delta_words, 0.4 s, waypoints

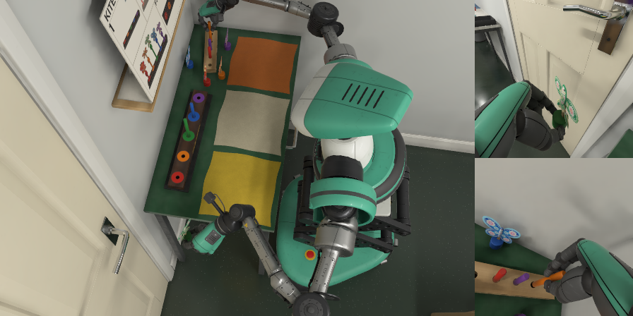R -142 1424 1288, 1 100 0, -95 1 33, 3, tips 15 36 124, 24 52 125, 6 56 126, -10 42 58, -21 40 52. L -181 1410 430, -54 78 30, 49 1 87, 11, tips 15 -29 124, 15 -64 125, 6 -45 62, -10 -43 56, -22 -42 51. Base. Camera 2293, -2 89 45, 100 2 0

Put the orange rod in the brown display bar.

R right 1 up 77 near 3 close 3t500507498i499497499m500496498r500500500l500500500 L close 11t501488497i502512497m500500500r500500500l500500500 B500500500
